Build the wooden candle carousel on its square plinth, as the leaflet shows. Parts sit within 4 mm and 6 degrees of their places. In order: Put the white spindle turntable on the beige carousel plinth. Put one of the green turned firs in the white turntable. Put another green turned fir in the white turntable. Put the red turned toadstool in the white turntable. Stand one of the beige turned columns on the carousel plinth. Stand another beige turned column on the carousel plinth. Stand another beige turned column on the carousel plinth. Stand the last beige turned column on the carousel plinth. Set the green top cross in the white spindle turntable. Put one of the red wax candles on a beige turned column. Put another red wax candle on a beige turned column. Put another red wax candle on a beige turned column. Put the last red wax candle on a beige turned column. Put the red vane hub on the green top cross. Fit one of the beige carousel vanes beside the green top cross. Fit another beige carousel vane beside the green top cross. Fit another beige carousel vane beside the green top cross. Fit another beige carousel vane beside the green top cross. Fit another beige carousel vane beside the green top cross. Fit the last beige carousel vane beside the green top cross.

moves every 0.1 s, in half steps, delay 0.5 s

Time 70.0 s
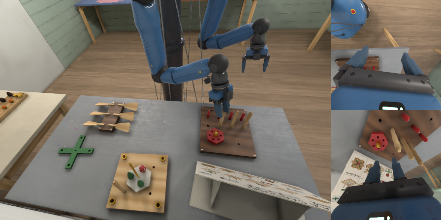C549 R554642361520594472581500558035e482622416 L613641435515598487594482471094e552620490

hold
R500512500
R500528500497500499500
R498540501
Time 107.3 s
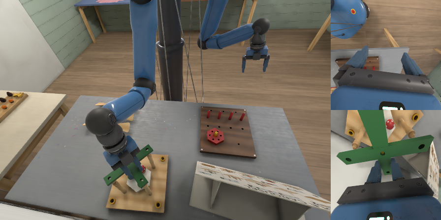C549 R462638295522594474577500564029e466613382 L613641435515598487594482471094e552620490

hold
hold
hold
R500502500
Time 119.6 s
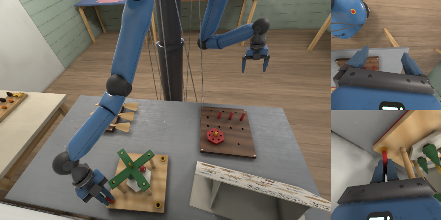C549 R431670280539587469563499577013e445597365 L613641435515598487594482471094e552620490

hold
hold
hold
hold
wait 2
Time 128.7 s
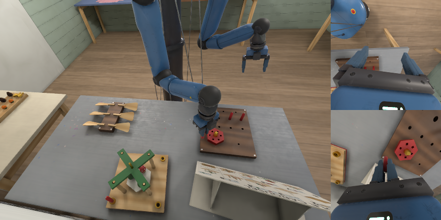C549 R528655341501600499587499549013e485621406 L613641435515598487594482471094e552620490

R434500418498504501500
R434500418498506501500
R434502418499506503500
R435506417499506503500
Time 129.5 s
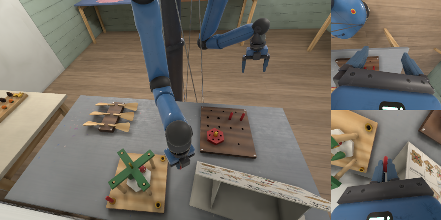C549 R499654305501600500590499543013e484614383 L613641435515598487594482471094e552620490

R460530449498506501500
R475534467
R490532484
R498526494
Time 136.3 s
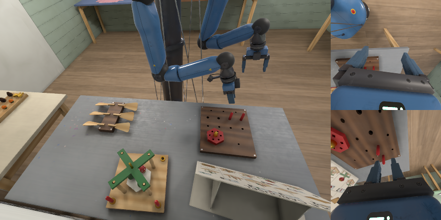C549 R574652389532594489533500594031e482622418 L613641435515598487594482471094e552620490

B508541439
B508543436
B508541438
B507535445
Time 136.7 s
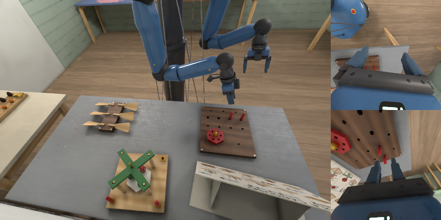C549 R573652388532594487538499592031e484622421 L615641431514598487592482466094e555620490

B505527458
B503516474
hold
R494498502
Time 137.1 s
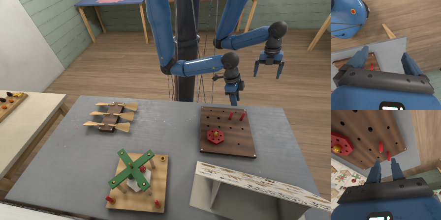C549 R577652384529594481555500584031e493622432 L626642419511598484584482449094e576620488

hold
hold
hold
hold
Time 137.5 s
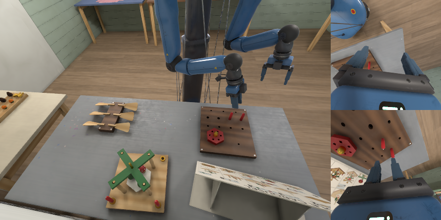C549 R577652380526594478564500577031e500622439 L630642409509598483578482440094e590620483

hold
hold
hold
hold
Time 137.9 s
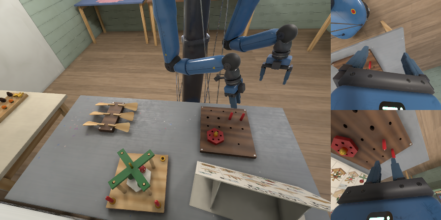C549 R576652381527594478563500577031e500622439 L628641410510598483578482440094e590620483

R500498500 L500498500
R502486499e500488500 L502488499e500488500
R502470499e500470500 L502470499e500470500
R500456500e500458500 L500456500e500458500
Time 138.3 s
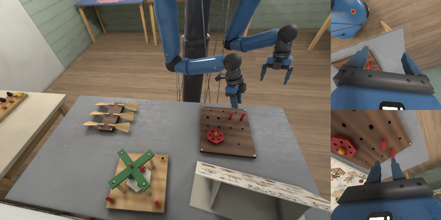C549 R577652381527594478563500577031e500622439 L629642410509598483578482441094e590620483

R498450501e502456499 L499450503e501458497
R498450501e502458499 L499450503e501460497
R500458500e500460500 L500458500e500460500
R500474500e497462503 L499474498e498460505
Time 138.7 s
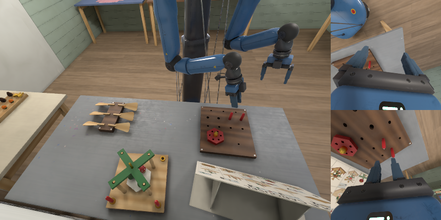C549 R577650380527594478563500577031e500621439 L629639410509598483578482441094e590619483

hold
R500498500
hold
L500496500
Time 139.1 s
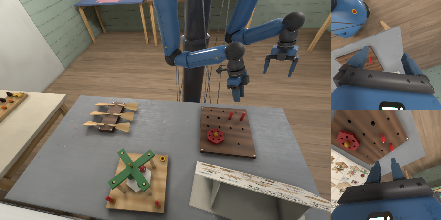C549 R576639381527594478563500577031e501612438 L629629410509598483578482441094e590610482

hold
R500502500
R500514500
R500528500
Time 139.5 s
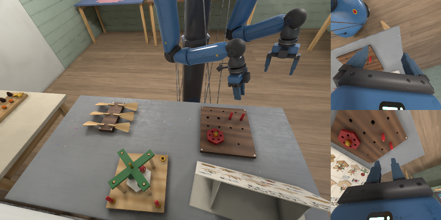C549 R576637381527594478563500577031e500607439 L629627410509598483578482441094e590605483

R500546500
R498562501
R498574501
R498578501
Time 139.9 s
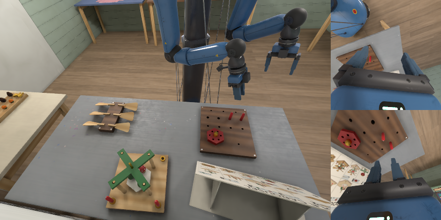C549 R576638380527594478563500577031e500607439 L629626410509598483578482441094e590605483

R498574501
R498562501
R500544500
R500526500
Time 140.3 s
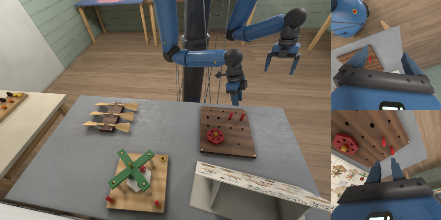C549 R576649380527594479563500577031e498607440 L629626410509598483578482441094e590605483

R500512500
hold
hold
hold
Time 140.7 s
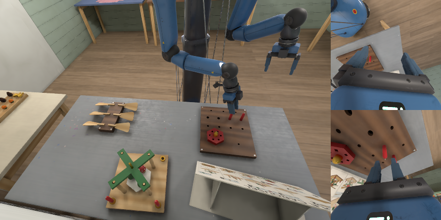C549 R576664381527594479563500577031e497607441 L629626410509598483578482441094e590605483

hold
R500508500
R500518500
R500526500
R500532500
R498530501
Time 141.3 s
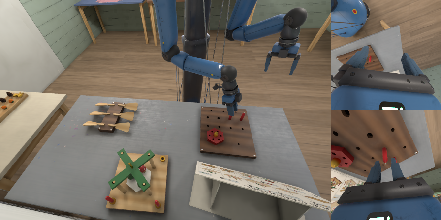C549 R576667380527594478563500577031e497607441 L629626410509598483578482441094e590605483

R498522501498500501500
R500512500
hold
hold
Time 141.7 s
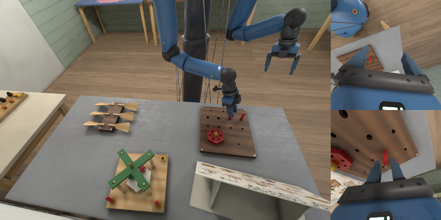C549 R576671380527594478563500577031e497607441 L629626410509598483578482441094e590605483

R500498500500500500469
hold
hold
hold
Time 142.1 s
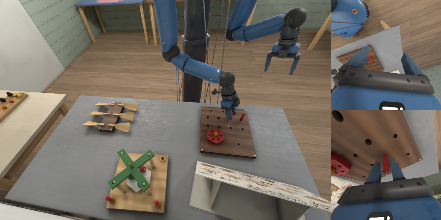C549 R576676380526594478563501577031e497607441 L629626410509598483578482441094e590605483

hold
hold
hold
hold
R500488500
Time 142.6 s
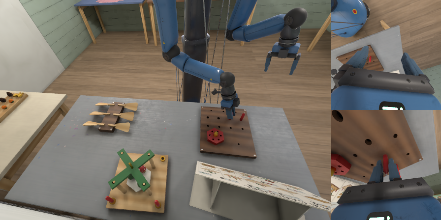C549 R576676380526594478563501577013e498607441 L629626410509598483578482441094e590605483

R498476501
R493472498
R485470495
R464474488
R441480479
R421484471
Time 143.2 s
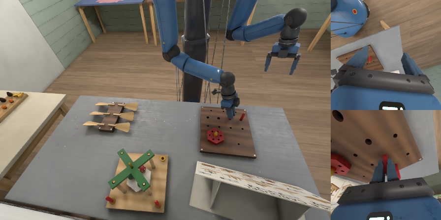C549 R576675380526594478563501577013e497607441 L629626410509598483578482441094e590605483

R409484467500500500500
R403488467
R402490466
R404490465
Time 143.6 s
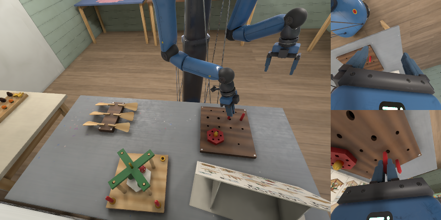C549 R572668379526594478563501577013e495607443 L629626410509598483578482441094e590605483

R404490465
R401492464
R400494464
R400494464
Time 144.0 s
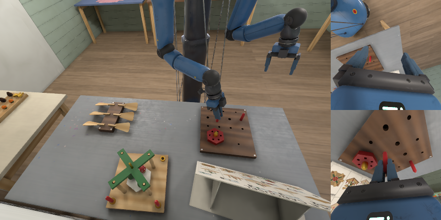C549 R550665371527594478563500578013e490607451 L629626410509598483578482441094e590605483

R401494464
R401494464
R401494464
R401496464
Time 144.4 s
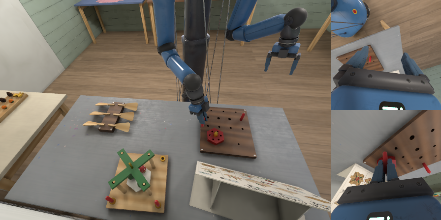C549 R532663364527594478563500578013e491607453 L629626410509598483578482441094e590605483

R400496464
R400496464
R401496464
R401498464
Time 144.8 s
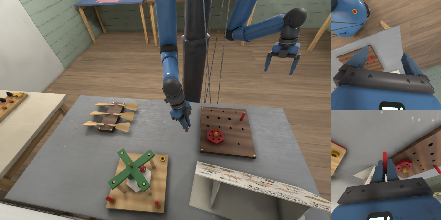C549 R510662356527594478563500578013e495607449 L629626410509598483578482441094e590605483

R399498463
R401498464
R402498466
R402500466
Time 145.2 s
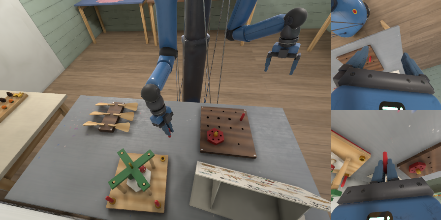C549 R486661347527594478563500578013e492607435 L629626410509598483578482441094e590605483

R402502466
R405504467
R412506470
R432508476
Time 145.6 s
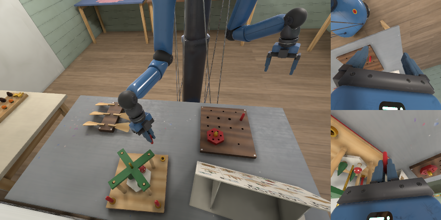C549 R467661340527594478563500578013e486605425 L629626410509598483578482441094e590605483

R451512482
R473518491
R490520497
R500514500
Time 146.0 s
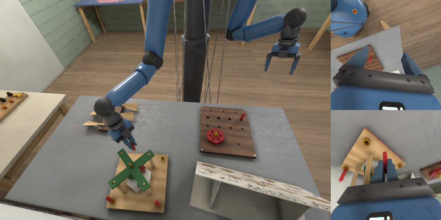C549 R445661332527594478563500578013e473599411 L629626410509598483578482441094e590605483

R501504502
hold
hold
R502502499
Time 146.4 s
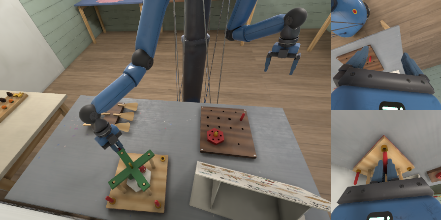C549 R434664328527594478563500578013e465593403 L629626410509598483578482441094e590605483

R502506499501500502500
R502510499
R502514499
R500516500
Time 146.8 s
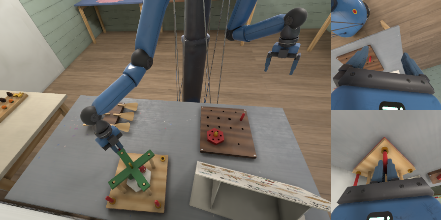C549 R434666328526594478563500578013e465593403 L629626410509598483578482441094e590605483

R500516500
R500510500
hold
hold
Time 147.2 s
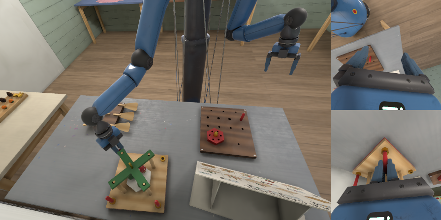C549 R434668328526594479563500578013e465593403 L629626410509598483578482441094e590605483

R500502500500500500510
R500502500502500499508
hold
hold
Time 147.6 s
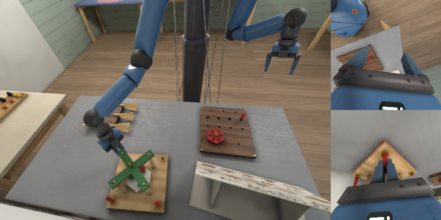C549 R434671328526594479563500578013e464592402 L629626410509598483578482441094e590605483

hold
hold
R501498502
hold
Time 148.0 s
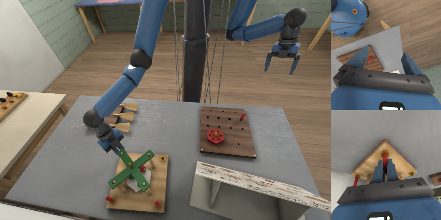C549 R434671328526594479563500578021e464592402 L629626410509598483578482441094e590605483

hold
hold
R500486500
R500468500
R500448500
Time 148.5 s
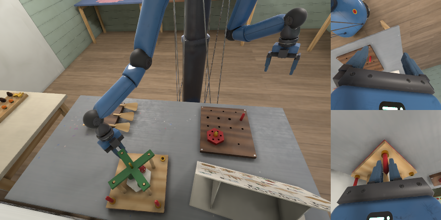C549 R434671328526594479563500578021e464592401 L629626410509598483578482441094e590605483

R506438504
R534448522500496500500
R566466540500494500510
R586482554500494500500
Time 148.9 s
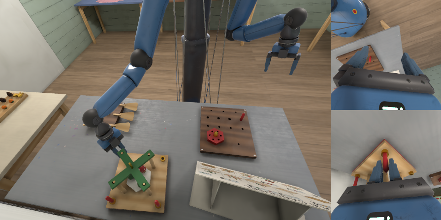C549 R434668328526594479563500577021e465592403 L629626410509598483578482441094e590605483

R594492559499494498500
R599498560499494498500
R598500558501494497500
R597502556501494497500
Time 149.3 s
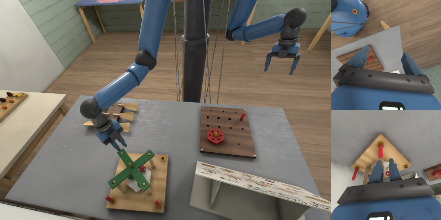C549 R441657332526594479562500579021e472598410 L629626410509598483578482441094e590605483

R598504553
R600504553500496500500
R601504550500494500500
R603504548
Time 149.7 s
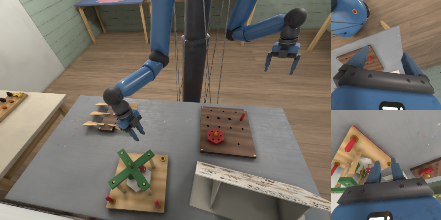C549 R462655345527594480558500581031e485605426 L629626410509598483578482441094e590605483

R603504543501496497500
R604504539501496497500
R603506537499496498500
R606506534499496498500
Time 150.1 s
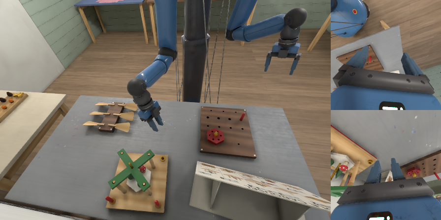C549 R480656356527594481556501583031e493607439 L629626410509598483578482441094e590605483

R607506529499496498500
R609506524499496498500
R608508522501496497500
R609508519501494497500
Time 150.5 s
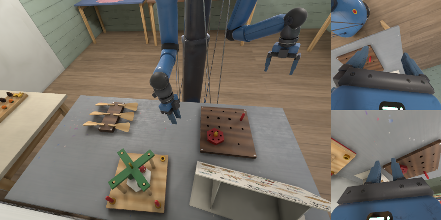C549 R503657365528594482554500584031e496607453 L629626410509598483578482441094e590605483

R610508515
R611510512499496498500
R614510509499494498500
R613510507501494497500
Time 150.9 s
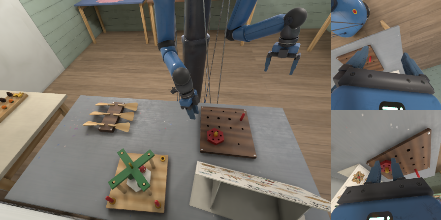C549 R526658372528594482551501586031e491606460 L629626410509598483578482441094e590605483

R611510506501496497500
R612512504499496498500
R609514501500494500500
R598514500502494499500
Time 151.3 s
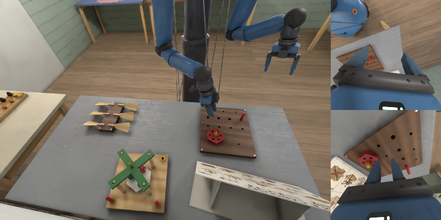C549 R550660376529594483548501588031e488607453 L629626410509598483578482441094e590605483

R581514500501494497500
R558514500
R536514500500496500500
R517508500
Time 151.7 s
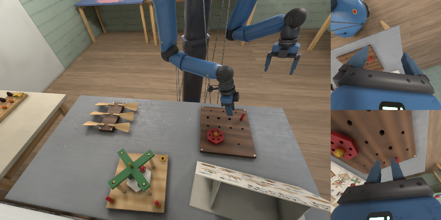C549 R574663378530594484545501589031e496607442 L629626410509598483578482441094e590605483

hold
R500500500
hold
R500502500
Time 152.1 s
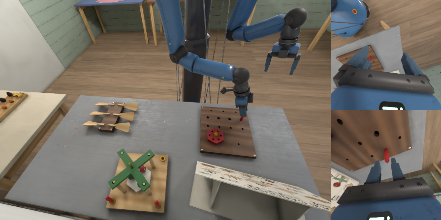C549 R590666378531594486542500591031e507606434 L629626410509598483578482441094e590605483

R498508501
R498518501
R498526501499500498500
R499530503
R499528503
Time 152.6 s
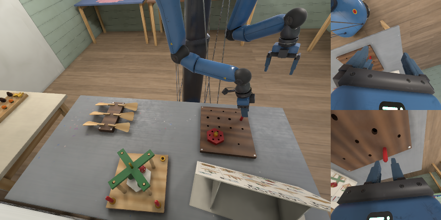C549 R591667378531594486541500591031e509606433 L629626410509598483578482441094e590605483

R500522500
R500512500
hold
hold
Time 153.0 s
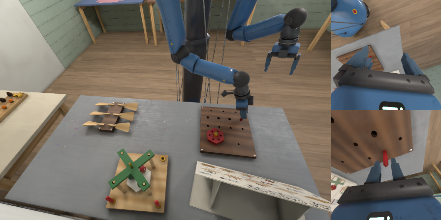C549 R591672378531594486541500591031e508606433 L629626410509598483578482441094e590605483

R500500500500500500469
hold
hold
hold
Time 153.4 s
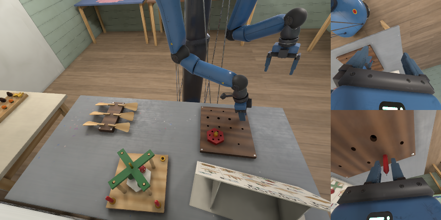C549 R591676378531594486541500591031e509606432 L629626410509598483578482441094e590605483

hold
hold
hold
hold
R500486500
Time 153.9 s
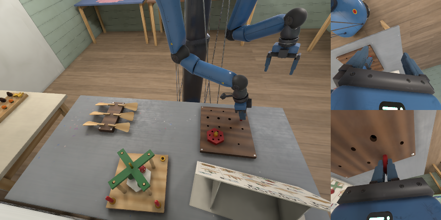C549 R591676378531594486541500591013e509606432 L629626410509598483578482441094e590605483

R498474501
R491468499500504500500
R478470498500508500500
R456474495500516500500
R431478493500524500500
R411482490500528500500
